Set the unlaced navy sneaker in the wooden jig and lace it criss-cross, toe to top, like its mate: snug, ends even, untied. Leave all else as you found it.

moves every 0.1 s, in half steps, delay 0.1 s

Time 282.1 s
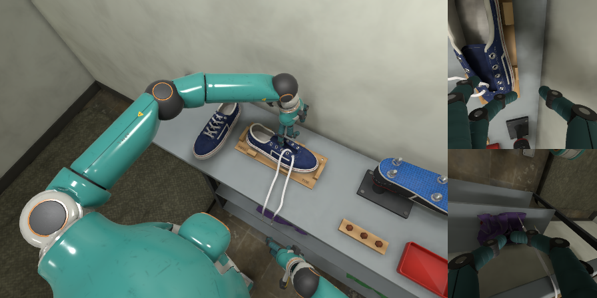C564 R526745270487586550408471525031t500467646i512492633m488537646e578667191 L542697357528596505560479577060t500534645i512428647m488485646e455624338

R489520550531512490500 L512512492500500500500
R490510551531508492500 L513510491
R491506546527506494500 L512508490
R495502534521504496500 L514510489i500500501
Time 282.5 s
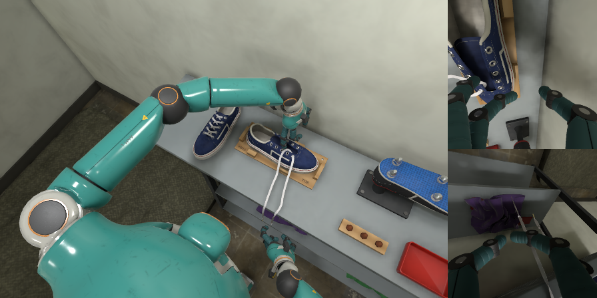C564 R523749280496573568408471525031t500467646i512492633m488537646e568680188 L544698356528596504560479577060t500534645i512429647m488485646e458626336

R497500521515502498500 L515508490i500501501
R499500510 L515506493
L512504492
L505496497i500503501
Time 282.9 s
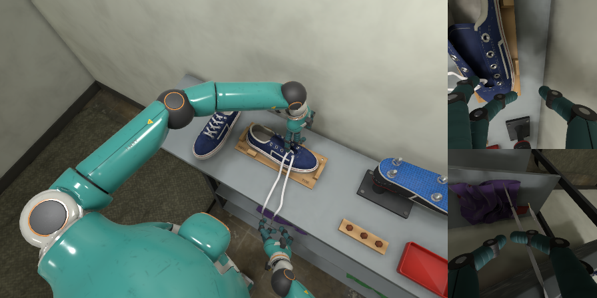C564 R522749285498567574408471524031t500467646i512492633m488537646e565683186 L547700354527596504560480577061t500534645i512427647m488485646e461627333

L501490502
R500500500 L494478506
L488470508
L481466512500498500500
